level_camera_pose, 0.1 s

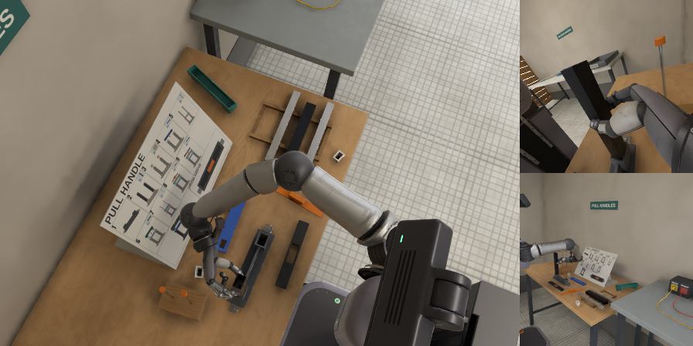R -40 1200 187, 85 34 -41, -43 -2 -90, 26, tips 14 20 105, 17 59 107, 3 59 105, -9 34 55. Base. Camera 1349, 1 93 37, 100 -1 0
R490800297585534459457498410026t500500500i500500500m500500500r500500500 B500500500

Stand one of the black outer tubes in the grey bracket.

R489801298585532459458497409011t502525491i500483496m500492497
